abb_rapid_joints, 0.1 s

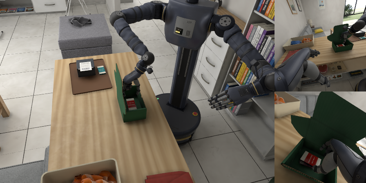R joints 96 20 -113 94 56 -80 132, 609 -91 115, 15 14 -98, 70 -72 0, 41, tips 16 8 124, 16 85 126, 6 43 74, -10 41 65, -22 40 59. L joints 52 54 -20 72 103 -89 -19, 561 361 265, -18 -47 -86, -81 57 -14, 96, tips 15 12 123, 21 -106 124, 4 -106 125, -13 -107 122, -28 -104 102. Torso joints 692. Base. Camera 1366 372 927, -65 -36 -67, -51 86 3
T_ROB_R: MoveAbsJ [95.5,20.4,-113.3,93.7,55.6,-80.3,132.1], vmax, fine, tool0;
T_ROB_R: g_MoveTo 41.3;
T_ROB_R: Set_thumb [15.5,7.9,124.4];
T_ROB_R: Set_index [15.6,85.1,125.7];
T_ROB_R: Set_middle [6.4,43.1,73.9];
T_ROB_R: Set_ring [-9.7,40.6,65.4];
T_ROB_R: Set_little [-21.9,39.8,58.6];
T_ROB_L: MoveAbsJ [52.2,54.5,-20.4,72.4,103.1,-89.5,-19.3], vmax, fine, tool0;
T_ROB_L: g_MoveTo 96.0;
T_ROB_L: Set_thumb [15.0,12.0,123.1];
T_ROB_L: Set_index [21.1,-105.7,124.2];
T_ROB_L: Set_middle [4.0,-106.2,125.3];
T_ROB_L: Set_ring [-12.5,-106.9,121.5];
T_ROB_L: Set_little [-28.1,-104.4,102.2];
Set_torso [692.3];
Set_base [0.0,0.0,0.0];

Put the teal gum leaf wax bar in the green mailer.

T_ROB_R: MoveAbsJ [96.7,20.8,-112.2,94.1,56.8,-81.4,131.0], vmax, fine, tool0;
T_ROB_R: g_MoveTo 41.7;
T_ROB_R: Set_thumb [15.5,7.2,124.4];
T_ROB_R: Set_index [15.4,85.9,125.6];
T_ROB_R: Set_middle [6.4,43.2,74.0];
T_ROB_R: Set_ring [-9.7,40.6,65.5];
T_ROB_R: Set_little [-21.7,39.8,58.7];
T_ROB_L: MoveAbsJ [52.3,54.4,-20.4,72.3,103.1,-89.5,-19.3], vmax, fine, tool0;
T_ROB_L: Set_index [21.1,-105.6,124.2];
T_ROB_L: Set_ring [-12.6,-106.9,121.5];
